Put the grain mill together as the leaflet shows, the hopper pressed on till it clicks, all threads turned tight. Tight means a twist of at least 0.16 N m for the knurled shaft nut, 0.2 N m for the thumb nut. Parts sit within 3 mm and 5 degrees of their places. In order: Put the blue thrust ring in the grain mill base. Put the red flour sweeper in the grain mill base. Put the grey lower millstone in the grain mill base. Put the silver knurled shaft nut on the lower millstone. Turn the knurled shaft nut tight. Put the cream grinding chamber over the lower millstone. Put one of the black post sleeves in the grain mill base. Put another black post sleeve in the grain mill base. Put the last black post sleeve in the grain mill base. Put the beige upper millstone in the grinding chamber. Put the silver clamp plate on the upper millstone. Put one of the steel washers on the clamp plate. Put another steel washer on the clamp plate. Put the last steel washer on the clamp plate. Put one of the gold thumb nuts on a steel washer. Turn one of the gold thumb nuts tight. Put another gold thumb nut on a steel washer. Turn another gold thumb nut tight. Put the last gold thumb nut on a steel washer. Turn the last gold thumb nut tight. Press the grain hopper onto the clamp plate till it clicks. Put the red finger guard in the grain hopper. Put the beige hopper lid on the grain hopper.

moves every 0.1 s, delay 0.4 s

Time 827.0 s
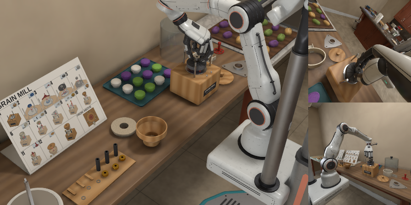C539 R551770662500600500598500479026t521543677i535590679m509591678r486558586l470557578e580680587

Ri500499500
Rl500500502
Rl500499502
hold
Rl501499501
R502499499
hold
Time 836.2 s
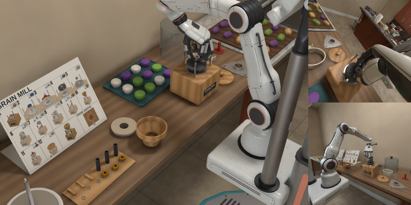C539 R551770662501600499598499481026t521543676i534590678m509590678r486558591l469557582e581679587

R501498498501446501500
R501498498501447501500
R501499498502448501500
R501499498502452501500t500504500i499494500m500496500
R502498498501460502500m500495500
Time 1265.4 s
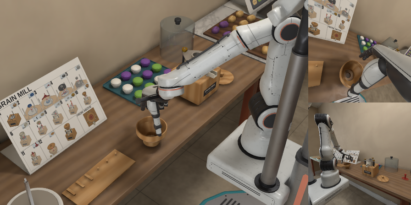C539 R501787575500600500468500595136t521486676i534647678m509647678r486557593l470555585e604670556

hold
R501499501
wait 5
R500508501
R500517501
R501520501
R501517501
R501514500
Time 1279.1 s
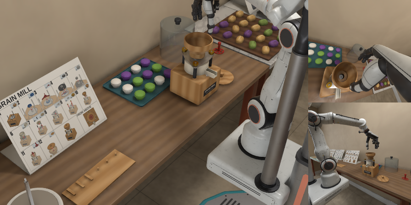C539 R558730669502600501465500594094t521509677i533624678m508624678r486557594l470555584e612671543

R527518541500500500500t500509500i500488500m500488500
R523522542t500509500i500487500m500488500
R517526540501500500500t500509500i500487500m500488500
R514529540t500510500i500494500m500495500
R512531539502500500500t500510500i500494500m500495500
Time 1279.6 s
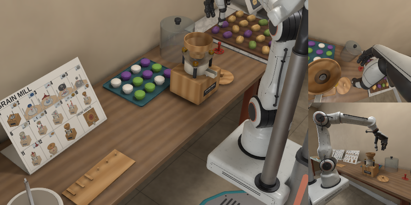C539 R572735688501600499464501593062t521524677i533607678m509606678r486557594l470555584e607670555

R511531539t500501499i500497499
R510532539502500500500t501505499i500493499m500493499r500501498l500501498
R509532539t500503500i500499500m500499500r500500501l500501500
R510532540t500505500i500499500m500499499r500500499
R510531539501500501500t500499500i500502500m500502500r500500501l500499501
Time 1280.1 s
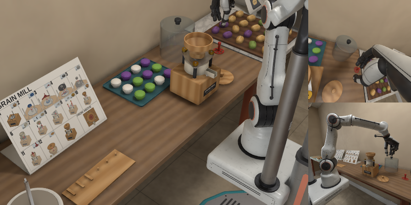C539 R582752712501600499463502593032t521538677i533592678m509592678r486557594l470555584e605674582

R509531538t500501500
R509532538502500500500
R508531536
R507530531502499500500
R505531523
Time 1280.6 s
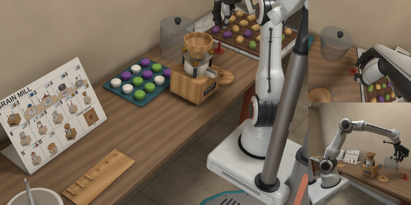C539 R587768732500600498462502592028t522541676i533590678m509590677r486557593l470555584e605682600

R503532515
R501528508
R499522502
R499512499
hold
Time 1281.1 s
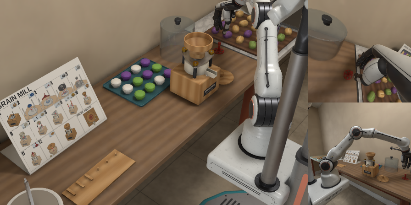C539 R591786749500600498461502592027t522542676i533591678m509591677r486557594l469555584e607696619

hold
hold
hold
hold
hold
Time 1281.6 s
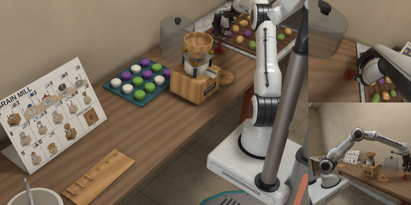C539 R591794750500600499461501592027t522542676i533591678m509591677r486557594l469555584e607700623

hold
hold
R499498498
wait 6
R501508498
R501516497500501501500
R500520497
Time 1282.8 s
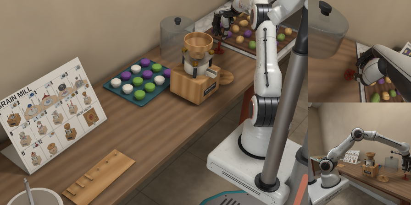C539 R591794750500600500461501592027t522542676i533591678m509591677r486557594l469555584e607700622

R500516498501500500500
R500514499
R500512499
R500507499
hold
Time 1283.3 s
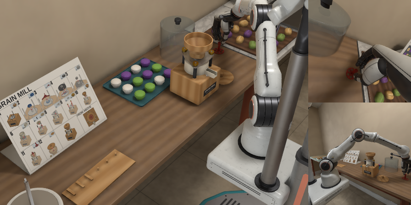C539 R591802750500600500461500592027t522542676i533591678m509591677r486557594l469555584e607701624

hold
Rt500502500i500498500m500498500
Rt500504500i500496500m500496500
Rm500496500
Rt499503500i500496500m500496500
Rt499503500i500496500m500496500
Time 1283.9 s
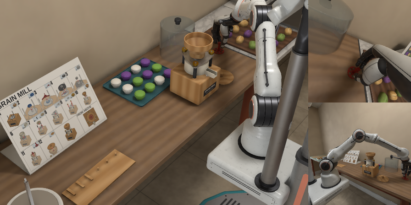C539 R591805750500600500461500592027t522542676i533591678m509591677r486557594l469555584e607702625

Rt500503500i500496500m500496500
Rt500503500i500496500m500496500
Rt500503500i500496500m500496500
Rt500503500i500496500m500496500
Rt500499500i500501500m500495500
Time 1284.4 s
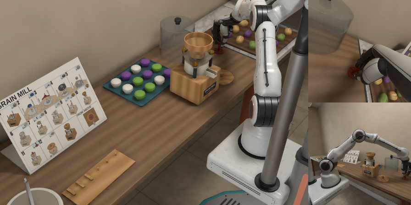C539 R591805750500600500461500592017t521547676i533585678m509585678r486557594l469555584e607702625

Rt500503499i500498499m500499499
Rt501511497i499495498m499497498r500500497l501501497
Rt501514496i499494498m499497498r500500496l501501496
Rr500500496
Ri499494498m500496498r500500496l501501496
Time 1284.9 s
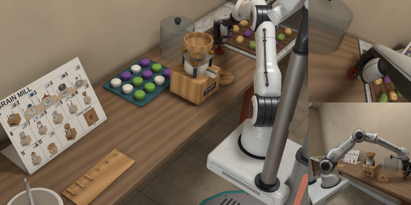C539 R591805750500600500461500592011t521548677i534582678m509579678r486557594l469555584e607702625

R500495498i499493498r500500496
R500491498r500501496l501501497
R500487499i498493498r500501496l500501497
R500485499r500501496l500501497
R500483499i498492497m500496498r500501496l500501497
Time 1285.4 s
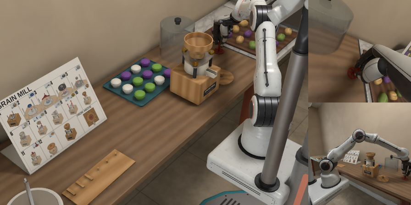C539 R591805750500600500461500592007t521552676i534581678m508579677r486557588l470557579e607702625

R500482499t502512496r499501497l500501497
R500489499m500495498r499501498
Rr499502498l500501499
Rt502513496
Rr500502499
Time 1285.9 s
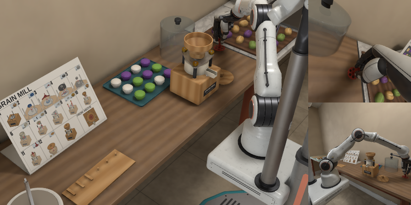C539 R591799750500600500461500592007t521552676i534581678m509579677r486558582l470558575e607700623

R500496498t502514496i498491497
R500484498
R500469499
R500454499t502515495m500494497
R500448498
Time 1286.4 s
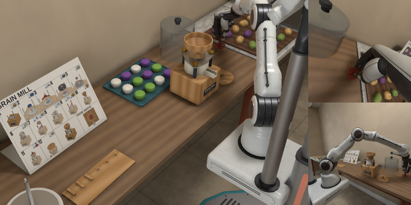C539 R591797750500600500461500592006t521552676i534581678m509579677r486561580l469560572e607700623

R497444495
R493446490
R488450484499502500500
R483454477499504500500
R477460470499506500500
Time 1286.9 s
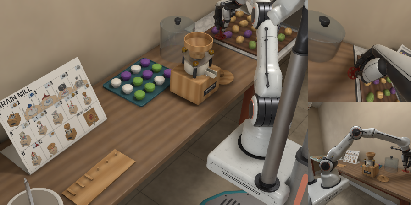C539 R591779750500600501462499592006t521552676i534581678m509579677r486561580l469560572e607696619

R473464465500508500500
R471470461499508500500
R471473457499508500500i497490497m499495498
R473476455499507500500
R474477453499506500500
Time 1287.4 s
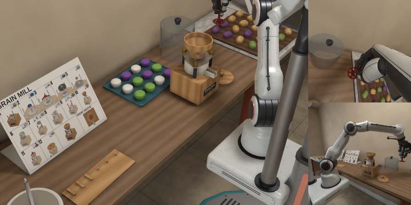C539 R582752738499600500469499595006t521552676i534581678m509579677r486561580l469560572e603683603

R477479451499506500500
R479480449500506501500
R482481448500505501500
R484482447499505500500
R485484447499505500500
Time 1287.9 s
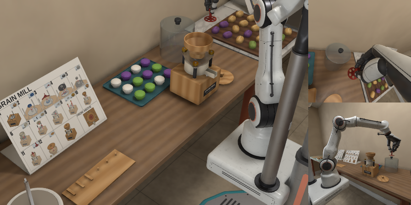C539 R568739716499600501483499598006t521552676i533581678m508579677r486561580l469560572e601673579

R485484448499505500500
R486484448499504500500
R486484449499504500500
R488488456499505500500i498489496
R490493465499504500500
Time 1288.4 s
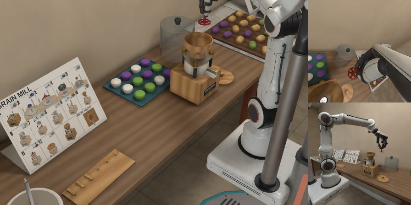C539 R559729688498600504493496600006t521552676i533581678m508579677r486561580l469560572e607670555

R493500473498502500500
R495508482
R496516490
R498519495
R500513498
